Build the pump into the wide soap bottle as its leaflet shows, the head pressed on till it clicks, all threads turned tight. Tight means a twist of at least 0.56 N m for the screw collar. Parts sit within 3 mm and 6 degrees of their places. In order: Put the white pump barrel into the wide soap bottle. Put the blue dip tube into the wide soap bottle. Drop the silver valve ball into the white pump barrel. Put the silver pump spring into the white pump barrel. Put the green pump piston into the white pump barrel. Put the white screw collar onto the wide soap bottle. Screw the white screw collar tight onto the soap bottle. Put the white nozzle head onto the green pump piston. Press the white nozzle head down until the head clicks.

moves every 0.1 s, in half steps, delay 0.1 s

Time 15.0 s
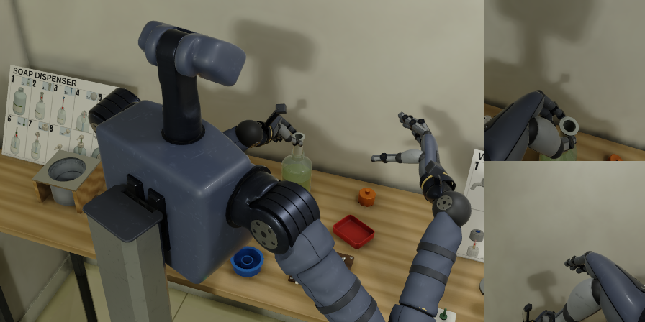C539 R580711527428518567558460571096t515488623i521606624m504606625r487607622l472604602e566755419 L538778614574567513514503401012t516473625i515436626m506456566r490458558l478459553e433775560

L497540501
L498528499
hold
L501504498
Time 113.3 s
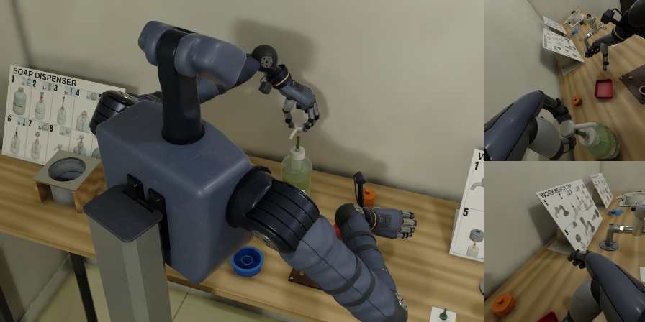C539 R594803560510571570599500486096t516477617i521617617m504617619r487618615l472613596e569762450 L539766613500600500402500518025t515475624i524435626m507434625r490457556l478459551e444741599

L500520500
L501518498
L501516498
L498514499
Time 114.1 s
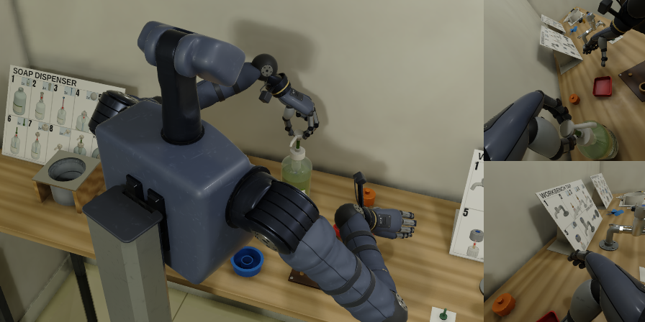C539 R594803559510571570599500486096t516477617i521617617m504617619r487618615l472613596e569762450 L539772613500600500402500518025t515475624i524435626m507434625r490457556l478459551e443744598

L500508500
Lt501490498i500505499m499504499
Lt500497500i500502500m500501500
L499504502t500501500i500499500m500499500
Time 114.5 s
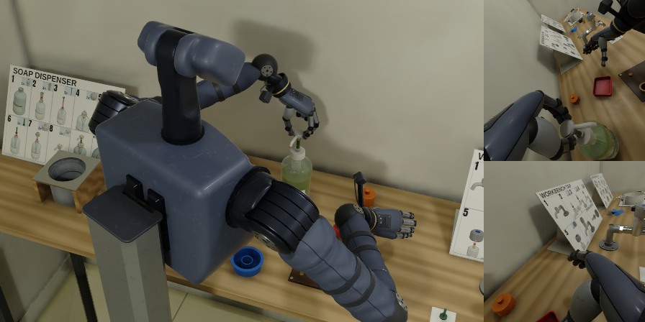C539 R594803559510571570599500486096t516477617i521617617m504617619r487618615l472613596e569762450 L539772613500600500402500518025t515475624i524435626m506434625r490457556l478459551e443744598

L497494501t500502500i499498500m501498500
L497482501t500503500i500496500m500497500
L497474501t500504500i500496500m500496500
L497474498t500503500i500497500
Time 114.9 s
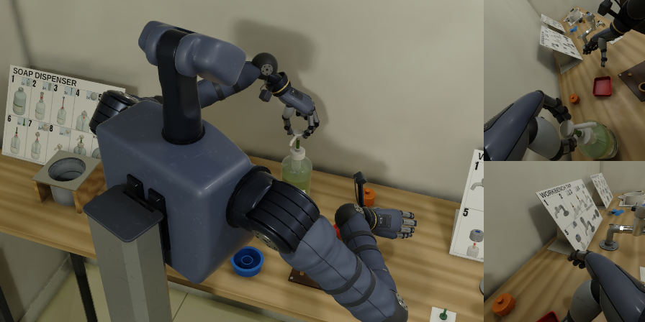C539 R595803560510571570599500486096t516477617i521617617m504617619r487618615l472613596e569762450 L539770613500600500402500518030t515478625i524433626m507432625r490457556l478459551e443743598

L498484499t500501500i500496500r500501502l501502502
L500494500t500499500m500499500r500502506l501502505
Lm500499500r500502504l501502505
Lr500503504l500501503
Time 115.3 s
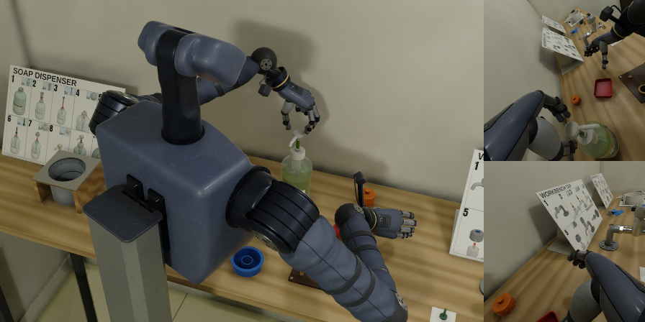C539 R594803560510571570599500486096t516477617i521617617m504617619r487618615l472613596e569762450 L538767613500600500402500518037t515480625i524428626m507429625r490458558l479460553e443742599

Lt500494499i500506499m500504500r500501506l500500504
Lt500487499i500513499m500512500
L500502500t500493500i500507500m500506500
Lt501489498i499505499m499504498r500499500
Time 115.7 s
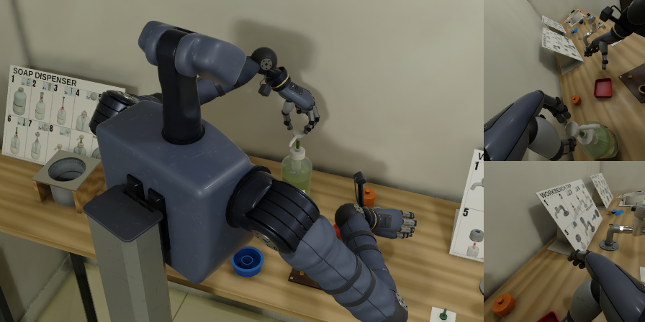C539 R594803560510571570599500486096t516477617i521617617m504617619r487618615l472613596e569762450 L538767613500600500402500518025t515474624i524434625m507433625r490460565l479461559e443742599

L500504500t500500501i500502500m500503500r500499500
Lt500498500i500503500r500500501
L498504499t499500501m500503501r500500501
L498508499t501485495i499507498m499506497r500500499l500500499
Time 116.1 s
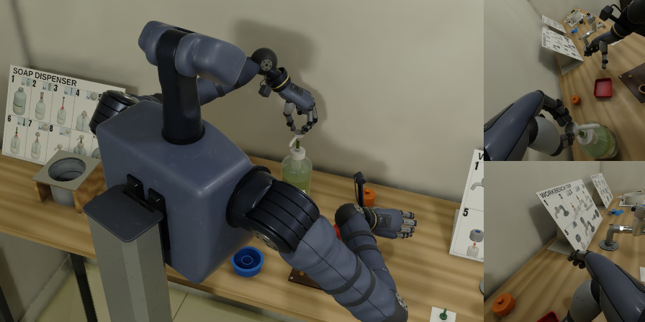C539 R595803560510571570599500486096t516477617i521617617m504617619r487618615l472613596e569762450 L538767613500600500402500518014t515468624i524439625m506439625r490459566l479461559e443742599

L500514500t500499500i500501500m500501500r500500499l500500501
L500522500i500499501
L497528501i500497501r500500501l500500501
L497534501t499506502m500496502
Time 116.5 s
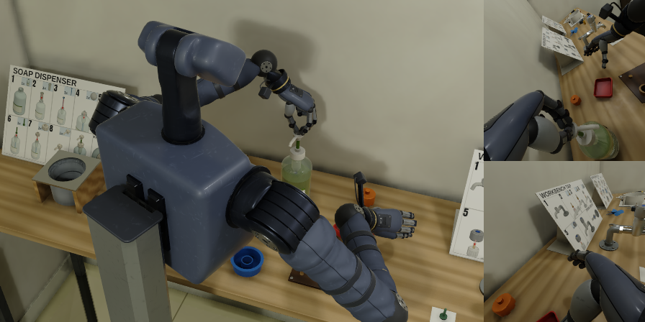C539 R594803559510571570599500486096t516477617i521617617m504617619r487618615l472613596e569762450 L539769613501600501402500518004t516461623i524441625m506444623r490460566l478461560e443743598

L497540501t499507502m500495503
Lt499508502m500494503
L496530502t500509503m501493504
L498522503t500510503m501492504
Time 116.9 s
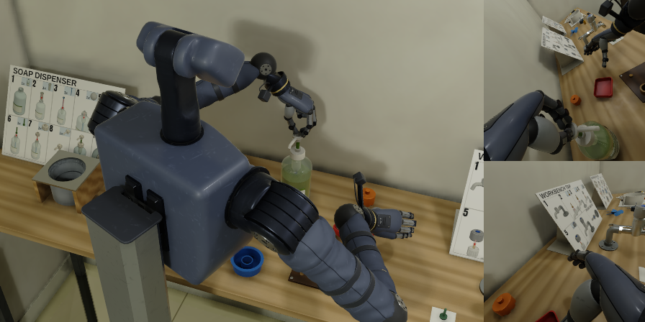C539 R594803559510571570599500486096t516477617i521617617m504617619r487618615l472613596e569762450 L539770613501600501402501518005t515462623i523440625m506444623r490460566l478461560e443743598

L498510503t500511503m501491505
L496502502t499512503
L497494501m501490505
L498494499t500499500
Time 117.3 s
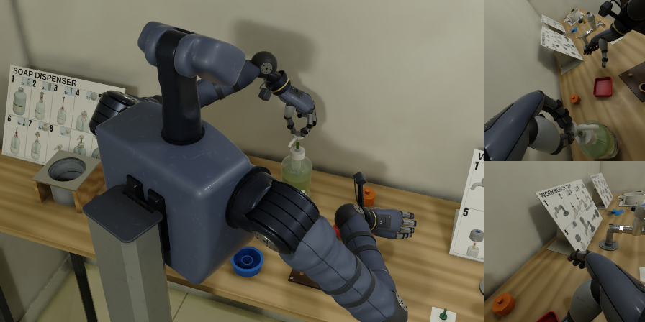C539 R594803560510571570599500486096t516477617i521617617m504617619r487618615l472613596e569762450 L538770613500600501402500518015t515470625i523440625m506440625r490460566l478461560e443743598

Lt500495499
Lt501494499m500499500
Lm500501499
Lt500502499i500497500m499499498
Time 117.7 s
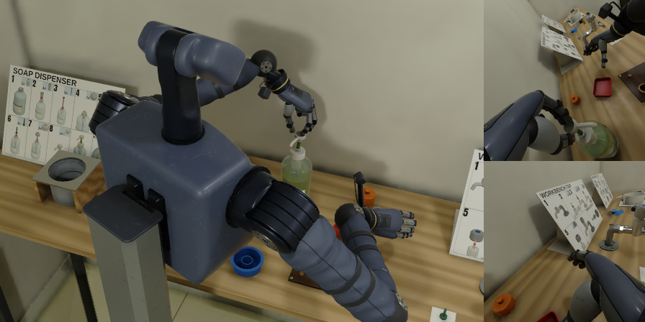C539 R594803560510571570599500486096t516477617i521617617m504617619r487618615l472613596e569762450 L538769613500600500402500518016t515468625i523440625m507434628r490460566l478461560e443743598

L500498500t500511499i500488500m499493498
Lt500514499i500486500m500490498
L500496500t500511500
L500496500
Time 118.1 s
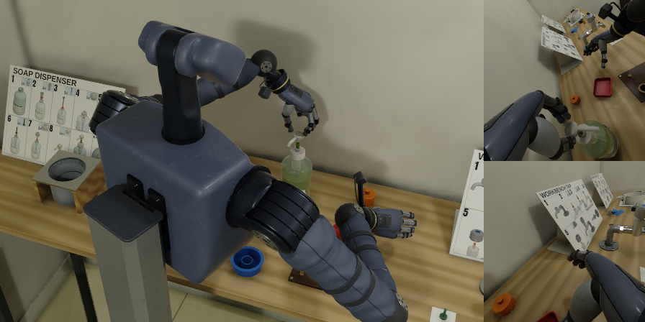C539 R594803560510571570599500486096t516477617i521617617m504617619r487618615l472613596e569762450 L538769613500600500402500518032t515476624i524430625m506429626r490460566l478461560e443743598

Lm500499500
L500498500
L500496500
L500498500500502500500
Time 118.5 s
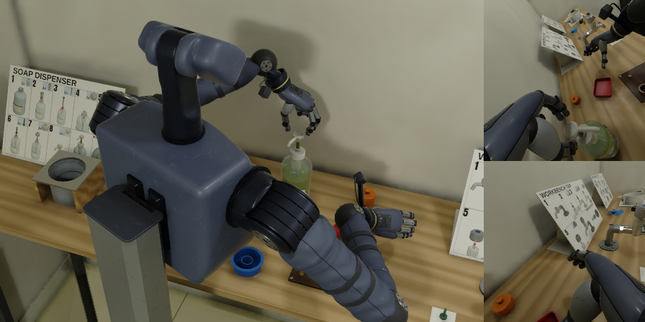C539 R595803560510571570599500486096t516477617i521617617m504617619r487618615l472613596e569762450 L538768613500600500402500518042t515482624i524425625m507425625r490460566l478461560e443742598

L504508498500506500500
L507518497500508500500
L507522497500508500500
L506520499500508500500
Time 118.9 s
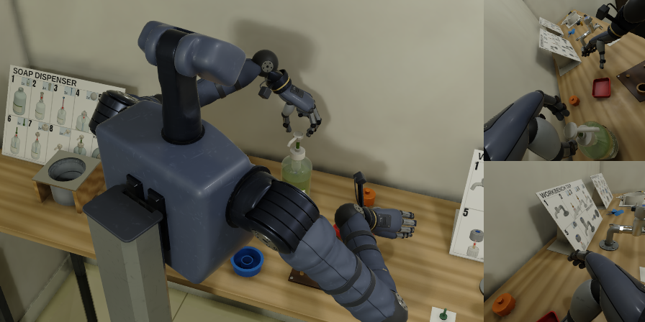C539 R594803560510571570599500486096t516477617i521617617m504617619r487618615l472613596e569762450 L539769613500600500402500522042t515482624i524425625m507425625r490460566l478461560e444743598

L503512499
L501504498
hold
hold
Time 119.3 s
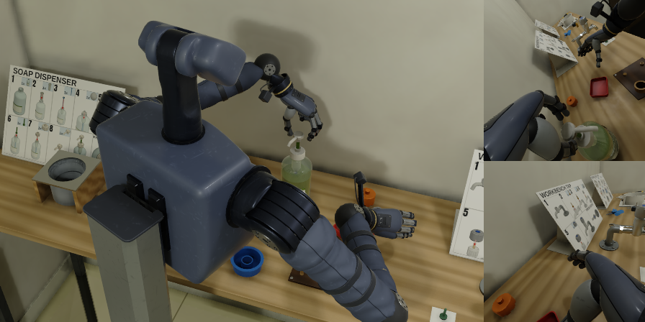C539 R594803560510571570599500486096t516477617i521617617m504617619r487618615l472613596e569762450 L540772613500600500403500525042t515482624i524425625m507425625r490460566l478461560e445743598

Lt500495500i500504500m500504500
Li500505500m500505500
Lt500495500i500505500m500505500
Lt500496500i500505500m500505500
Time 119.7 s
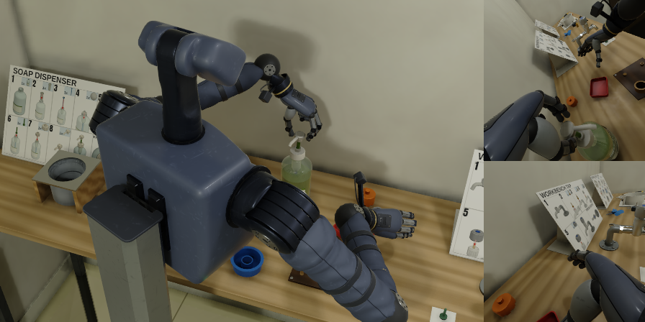C539 R594803560510571570599500486096t516477617i521617617m504617619r487618615l472613596e569762450 L540772612500600500403500525034t515478624i524429625m507429625r490460566l478461560e445743597

Lt500496500i500505500m500505500
Lt500496500i500505500m500505500
Lt500501500i500505500m499500500
Lt500499500i500501500m500501500
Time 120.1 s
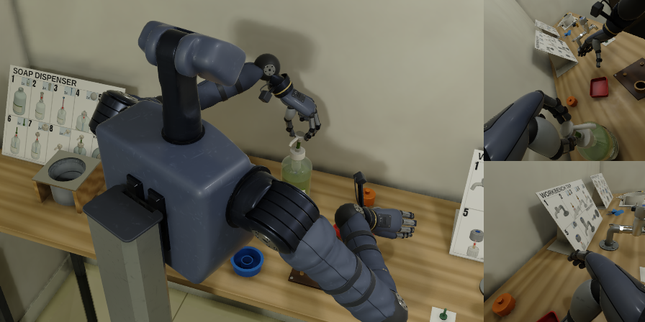C539 R594803560510571570599500486096t516477617i521617617m504617619r487618615l472613596e569762450 L540772612500600500403500525027t515476625i524435626m507433626r490460566l478461560e445743597

Lt500493499i500501500m500503499r500500499l501500499
Lt501487497i499503499m500506498r500500497l501500497
hold
L500496500i499505499m500507498r500500497l501500497
